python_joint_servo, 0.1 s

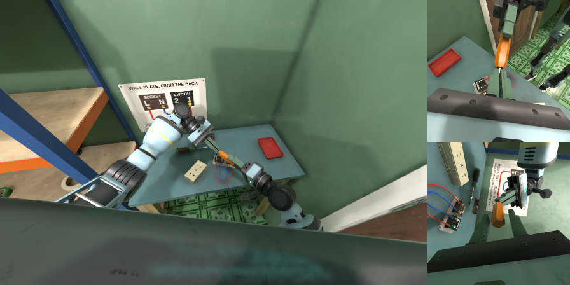R joints 4 13 -22 117 52 -33 -147, 424 -33 980, 67 73 -12, -16 30 94, 40. L joints 55 9 -31 62 85 -99 -105, 482 37 974, -35 -74 -58, -74 59 -31, 3. Torso joints 520. Base. Head 6 47. Camera 86 8 1444, 68 7 -73, 10 -100 0
right.servo_j([0.071, 0.223, -0.381, 2.038, 0.911, -0.579, -2.565])
right.gripper.move(0.040)
left.servo_j([0.958, 0.165, -0.541, 1.076, 1.477, -1.730, -1.827])
left.gripper.move(0.003)
torso.move(0.520)
base.move(0.000, 0.000, 0.000)
head.move(0.099, 0.822)

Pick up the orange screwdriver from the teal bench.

right.servo_j([0.130, 0.143, -0.399, 1.955, 0.861, -0.592, -2.566])
left.servo_j([0.957, 0.166, -0.540, 1.082, 1.478, -1.730, -1.823])
left.gripper.move(0.000)
